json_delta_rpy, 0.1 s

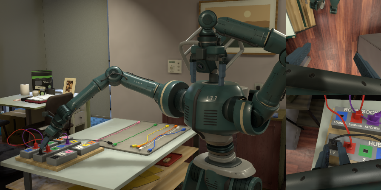R 538 -648 98, 36 -46 -81, -78 -63 1, 21. L 305 178 472, 0 0 -100, 0 100 0, 110. Base. Camera 1267 926 633, -65 -74 -17, -75 67 -1

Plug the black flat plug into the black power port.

{"right": {"position": {"x": -9.6, "y": 2.0, "z": 20.4}, "rotation": {"roll": 2.2, "pitch": 1.9, "yaw": 1.7}}}
